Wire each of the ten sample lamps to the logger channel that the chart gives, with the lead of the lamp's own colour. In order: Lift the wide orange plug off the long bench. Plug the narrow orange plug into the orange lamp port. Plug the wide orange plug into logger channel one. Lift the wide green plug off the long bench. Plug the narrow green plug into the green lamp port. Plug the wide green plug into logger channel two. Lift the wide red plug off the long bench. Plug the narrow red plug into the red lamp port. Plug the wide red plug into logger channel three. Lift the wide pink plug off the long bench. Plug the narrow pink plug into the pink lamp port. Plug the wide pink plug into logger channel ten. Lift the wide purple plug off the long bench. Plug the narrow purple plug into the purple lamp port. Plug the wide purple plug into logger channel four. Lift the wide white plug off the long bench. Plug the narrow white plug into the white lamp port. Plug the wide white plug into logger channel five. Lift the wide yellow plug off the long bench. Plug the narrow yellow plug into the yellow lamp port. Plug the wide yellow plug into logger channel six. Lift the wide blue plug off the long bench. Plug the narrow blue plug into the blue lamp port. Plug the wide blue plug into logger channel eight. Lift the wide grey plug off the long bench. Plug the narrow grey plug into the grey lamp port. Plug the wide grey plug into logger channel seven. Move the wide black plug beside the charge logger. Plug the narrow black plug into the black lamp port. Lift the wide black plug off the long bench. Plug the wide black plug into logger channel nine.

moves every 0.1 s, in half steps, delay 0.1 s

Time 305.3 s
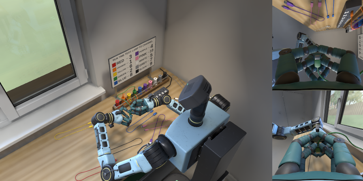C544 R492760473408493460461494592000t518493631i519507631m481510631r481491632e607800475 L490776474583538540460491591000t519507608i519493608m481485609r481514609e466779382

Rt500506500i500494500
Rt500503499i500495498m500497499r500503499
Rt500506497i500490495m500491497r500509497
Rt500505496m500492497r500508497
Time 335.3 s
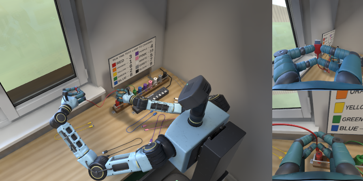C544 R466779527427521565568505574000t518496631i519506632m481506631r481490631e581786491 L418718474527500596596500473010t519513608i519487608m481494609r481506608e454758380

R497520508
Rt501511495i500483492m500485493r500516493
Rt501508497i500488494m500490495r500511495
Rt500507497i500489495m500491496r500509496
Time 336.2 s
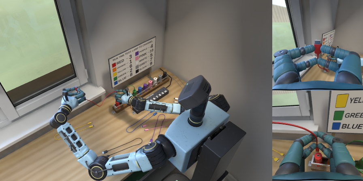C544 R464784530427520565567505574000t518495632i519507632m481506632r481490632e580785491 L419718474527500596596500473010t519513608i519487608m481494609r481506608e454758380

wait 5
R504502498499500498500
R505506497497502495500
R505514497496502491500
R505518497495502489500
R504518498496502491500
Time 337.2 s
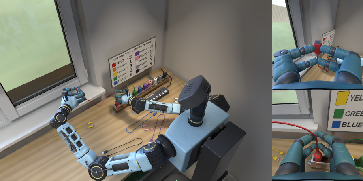C544 R464785529428523565568503573000t518495632i519507632m481506632r481490632e580785491 L419718474527500596596500473010t519513608i519487608m481494609r481506608e454758380

R503514501
R501510502498500496500
R499508503
R499506503
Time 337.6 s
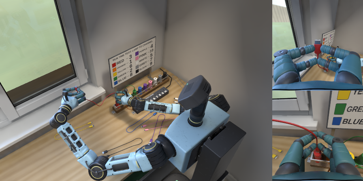C544 R464788529429527565568502573000t518495632i519507632m481506632r481490632e579785490 L418718474527500596596500473010t519513608i519487608m481494609r481506608e454758380

R501506502
R502506504
R501506502
R501508502
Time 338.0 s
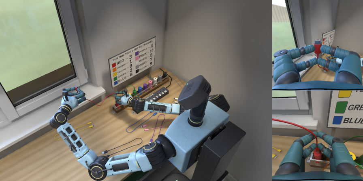C544 R464789530429527565568502573000t518495632i519507632m481506632r481490632e579785490 L419718474527500596596500473010t519513608i519487608m481494609r481506608e454758380

R501510502
R501514502t500509496i500487494m500489495r500512495
R503516501i500485493m500487494r500513494
R503520501t500511495i500484492m500486493r500515493
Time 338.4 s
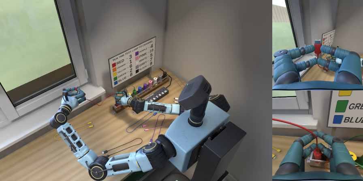C544 R463790530429527565568502573000t518496632i519507632m481507632r481490632e578785490 L419717474527500596596500473010t519513608i519487608m481494609r481506608e454758380

R503522501t500512494i500482491m500484492r500517492
R504522503t500513494i500481490m500483491r500518492
R504522503i500480490m500482491r500519491
hold
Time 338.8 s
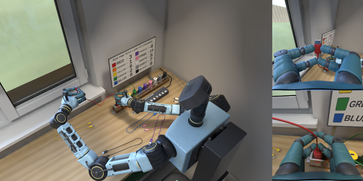C544 R463792530429526565568502573000t518496632i519507632m481506631r481490631e578785489 L419717474527500596596500473010t519513608i519487608m481494609r481506608e454758380

hold
R503508501
R503502501e498496505
R503498501e499496507
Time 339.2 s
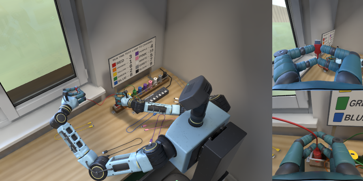C544 R463792530429526565568502573000t518496632i519507632m481506631r481490631e579785489 L419717474527500596596500473010t519513608i519487608m481494609r481506608e454758380

R504496498
R504496498
hold
hold
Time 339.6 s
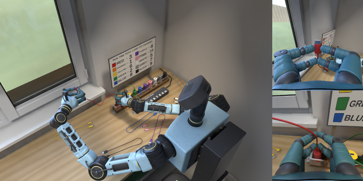C544 R463791530429527565568502573000t518496632i519507632m481506631r481490631e579785490 L418718474527500596596500473010t519513608i519487608m481494609r481506608e454758380

Ri500481490m500483491r500518492
Rt500507496i500487493m500489494r500513494
Rt500497498i500499497m500500498r500503498
Rt500490499i500507498m500508499r500496499
Rt500490500i500508500m500509500r500494500
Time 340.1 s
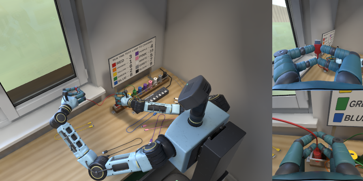C544 R463791530429527565568502573000t518495631i519507632m481507631r481490631e579785490 L418718474527500596596500473010t519513608i519487608m481494609r481506608e454758380

Ri500507500m500509500r500494500
Rm500504500r500497500
Ri500502500m500501500
hold
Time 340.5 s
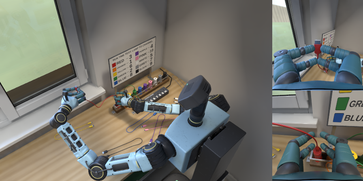C544 R463791530429527565568502573012t518485631i519514631m481516631r481484631e579785490 L419718474527500596596500473010t519513608i519487608m481494609r481506608e454758380

hold
R507496497 Lr500496498
R512492492
R523486483
R535478472
R550470456
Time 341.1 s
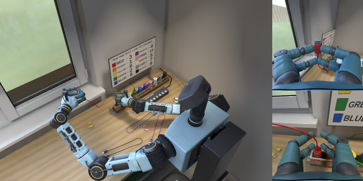C544 R465790529429527565568502573013t518485631i519515631m481515631r481485631e580786490 L418718474527500596596500473010t519513608i519487608m481494609r481506609e454758380

R561462442t500494500i500506500m500506500r500494500e542520500
R565456423500492500500t500490500i500509500m500508500r500492500
R565452403502484499500t500489499
R561452381503474501500e551520500
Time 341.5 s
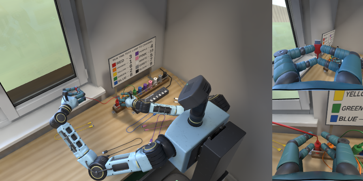C544 R473785521429527565568502574022t518480631i519518631m481519631r481481631e586789490 L418718474527500596596500473010t519513608i519487608m481494609r481506609e454758380

R558450364503466501500t500499500e547516500
R551450361498460501500e539510504
R546452372489458501500e529504506
R534458404468460502500t500502500e521498512
